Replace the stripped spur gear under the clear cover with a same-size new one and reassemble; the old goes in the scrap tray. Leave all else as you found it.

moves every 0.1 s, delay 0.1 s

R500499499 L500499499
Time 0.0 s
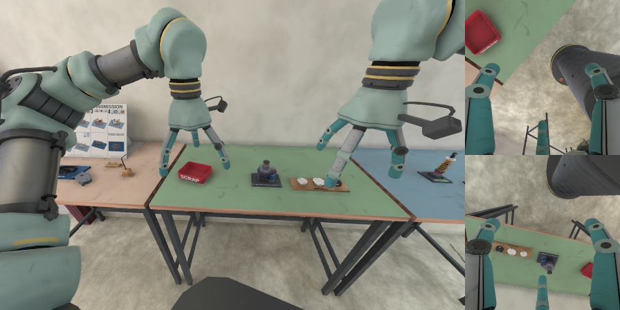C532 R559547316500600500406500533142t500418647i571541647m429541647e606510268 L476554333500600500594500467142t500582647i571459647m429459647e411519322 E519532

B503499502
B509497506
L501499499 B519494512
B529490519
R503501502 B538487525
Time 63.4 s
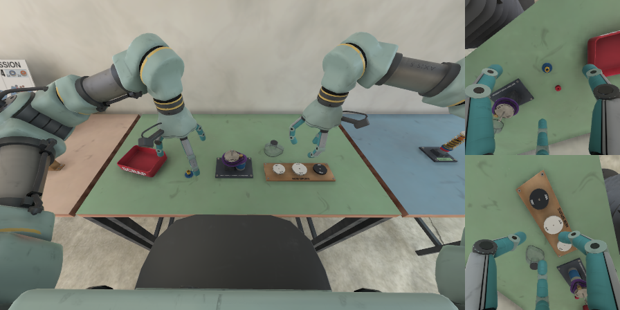C548 R559587337500600500413500450061t500461646i533519647m467519647e616533297 L465586328500600500400500500142t500580647i569460647m431460647e399548313 E500548

hold
L503496499t500489500i493504500m507504500
L508493499t500487500i490506500m510506500
L514489499t500489500i490505500m510505500
L518487499t500493499i491505499m509505499
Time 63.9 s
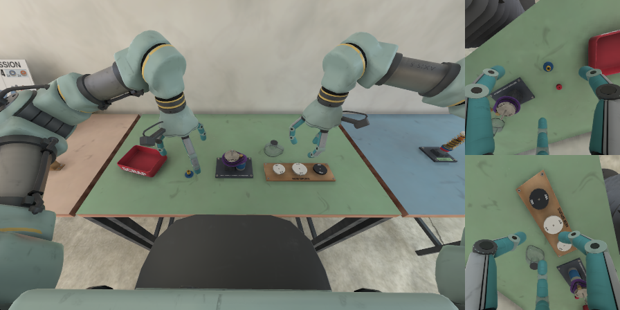C548 R559587337500600500413500450061t500461646i533519647m467519647e616533297 L467584328500600500400500500127t500570647i563464647m438464647e401547314 E500548

L524485500t500495500i491505500m509505500
L529484502t500495500i490506500m510506500
L533486504t500494500i490506500m510506500
L534489506t500493500i490506500m510506500
L535493508t500493500i490506500m510506500
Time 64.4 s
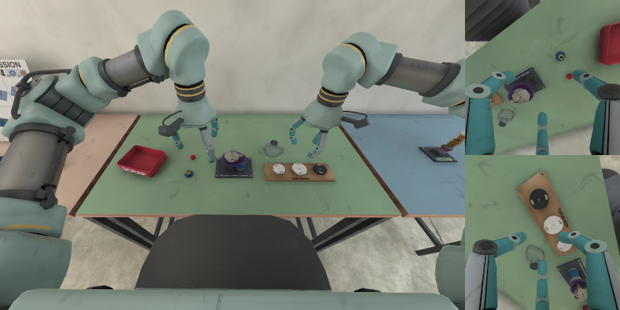C548 R559587337500600500413500450061t500461646i533519647m467519647e616533297 L477579329500600500400500500102t500563647i550471647m450471647e412542319 E500548

L535497510t500492500i490506500m510506500
L534503510t500492500i490506500m510506500
L531509510t500492500i495503500m504502500
L525518507t500492500i495503500m505503500
L518526505t500489500i496502500
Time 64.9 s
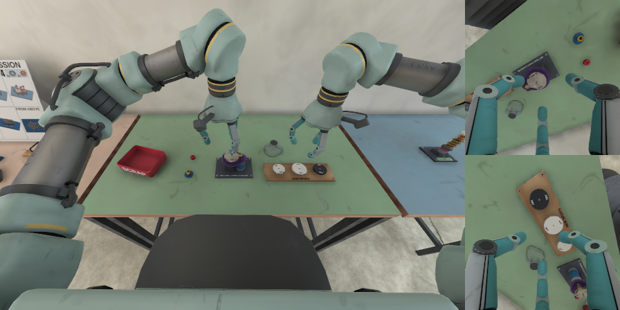C548 R558587337500600500413500450061t500461646i533519647m467519647e615533297 L494580334499600500400499500072t500549647i536479647m464479647e427540323 E500548

L509529502t500498499i497502499m503502499
L503527501t500493498i489506497m511506497
L500522499t500498500i499500500m501500500e500522501
L499517499t500492500i493504499m507504499
L499511499t500498501i504498501m496498501
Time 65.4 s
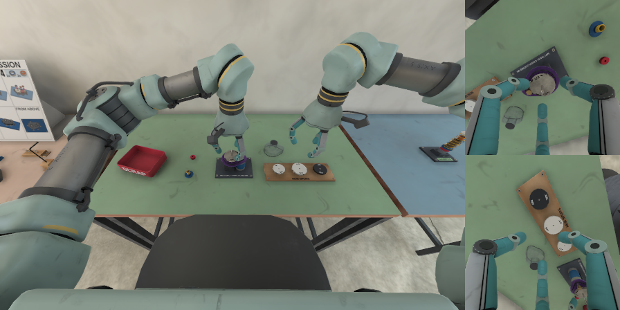C548 R558587337500600500413500450061t500461646i533519647m467519647e616533297 L498592335500600500400500500055t500540646i529483646m471483646e431549324 E500548

L499507499i504498501
L499506499t500501500
L499505499
L499503499
hold
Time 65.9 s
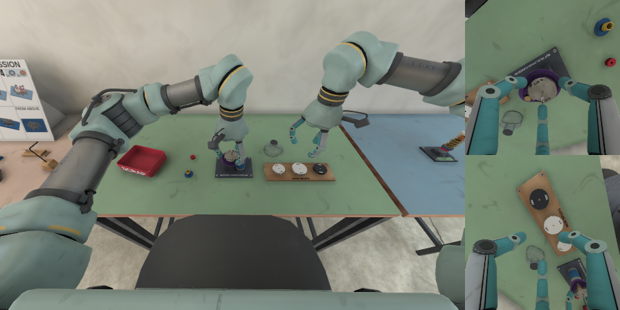C548 R558587337500600500413500450061t500461646i533519647m467519647e615533297 L498596335500600500400500500059t500538646i532481647m468482646e431553324 E500548

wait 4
L498499499
hold
hold
hold
Lt500496500i496502500m503502500
Li495503500m504502500
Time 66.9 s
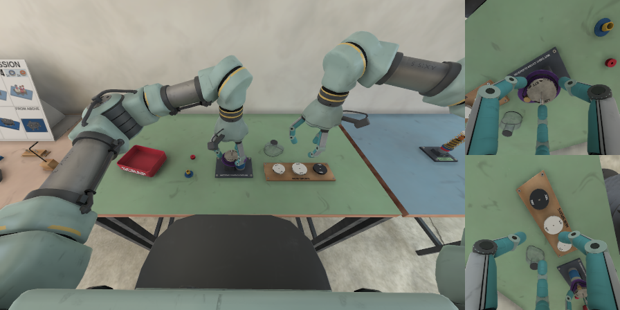C548 R558587337500600500413500450061t500461646i533519647m467519647e616533297 L498596335500600500400500500059t500538646i532481647m468482646e431554324 E500548

Lt500496500
Lt500496500i495503500m504502500
Lt500496500i495503500m504502500
Lt500496500i500500499
Lt500496500i500500499m499500500
